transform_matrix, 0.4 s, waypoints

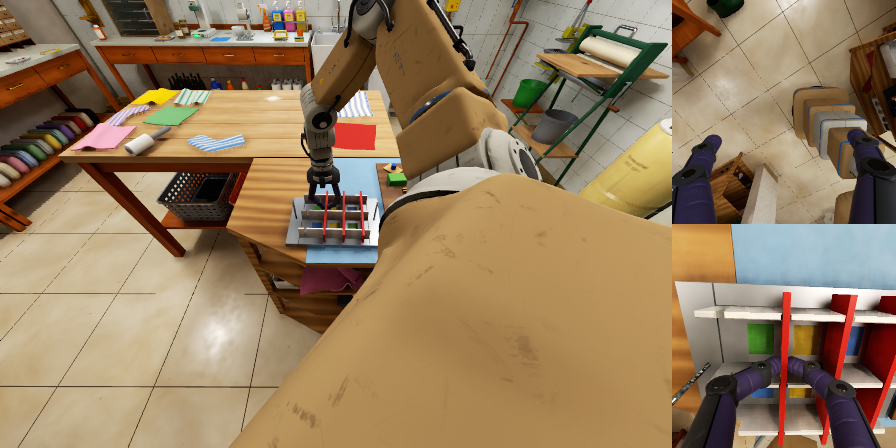R 331 -484 57, -5 1 -100, -88 -48 4, 0, tips 0 -8 145, 0 8 146. L 330 336 340, 0 0 -100, 0 -100 0, 126, tips 0 75 146, 0 -74 147. Base. Head -60 50. Camera 55 -67 565, 32 -55 -77, -87 -50 0
right matrix: 0.475 -0.879 -0.051 0.331 -0.880 -0.476 0.012 -0.484 -0.035 0.040 -0.999 0.057; gripper: 0.000; thumb: 0.000 -0.008 0.145; index: 0.000 0.008 0.146
left matrix: 1.000 0.001 -0.002 0.330 0.001 -1.000 0.000 0.336 -0.002 0.000 -1.000 0.340; gripper: 0.126; thumb: 0.000 0.075 0.146; index: 0.000 -0.074 0.147
base: 0.000 0.000 0.000
head: -1.045 0.874

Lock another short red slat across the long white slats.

right matrix: 0.475 -0.879 -0.037 0.331 -0.880 -0.475 0.005 -0.485 -0.022 0.030 -0.999 0.056; gripper: 0.009; thumb: 0.000 -0.014 0.145; index: 0.000 0.014 0.146
left matrix: 1.000 0.001 -0.001 0.331 0.001 -1.000 -0.001 0.336 -0.001 0.001 -1.000 0.340
base: 0.000 0.000 -0.001
